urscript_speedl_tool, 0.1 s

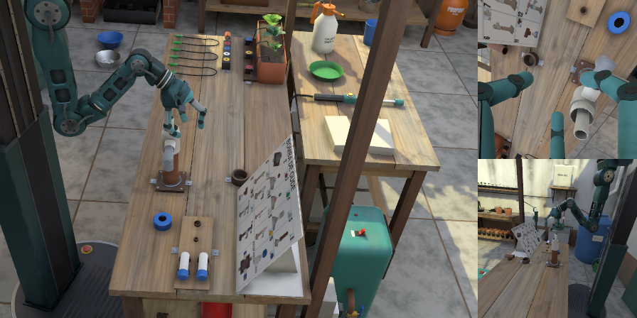R -90 946 1250, 29 96 3, -94 28 21, 66, tips 0 -42 152, 35 20 153, -35 20 153. Base. Camera 1253, 5 65 76, 100 -7 0

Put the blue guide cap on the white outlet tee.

speedl(in_tool([0.194, -0.054, 0.157, 0.23, 0.14, 0.40]), a=5)
rq_move(129)
set_thumb([0.000, 0.000, 0.000])
set_index([0.000, 0.000, 0.000])
set_middle([0.000, 0.000, 0.000])
set_base([0.000, 0.000, 0.00])
